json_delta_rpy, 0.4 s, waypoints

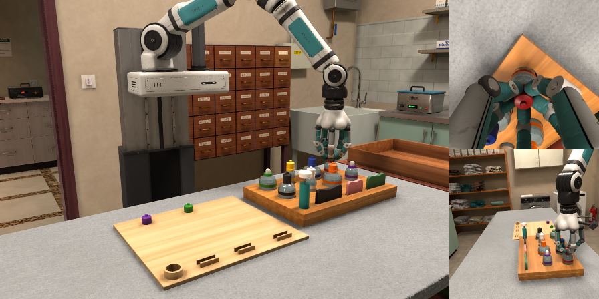R 478 423 93, 0 1 -100, 99 -16 0, 18, tips 0 -16 146, 15 -5 145, 9 14 145, -11 15 146, -17 -6 146. Base. Camera 1358 -375 382, -88 42 -23, 43 90 -1

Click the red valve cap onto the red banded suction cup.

{"arm": {"position": {"x": -0.5, "y": -0.9, "z": 2.1}, "rotation": {"roll": -0.2, "pitch": 0.2, "yaw": 0.0}, "grip": 0.02, "thumb": {"thumb_x": 0.0, "thumb_y": 8.5, "thumb_z": -3.9}, "index": {"index_x": -10.3, "index_y": 3.5, "index_z": -5.5}, "middle": {"middle_x": -5.8, "middle_y": -9.8, "middle_z": -5.7}, "ring": {"ring_x": 7.0, "ring_y": -9.8, "ring_z": -5.3}, "little": {"little_x": 12.2, "little_y": 5.2, "little_z": -6.4}}}
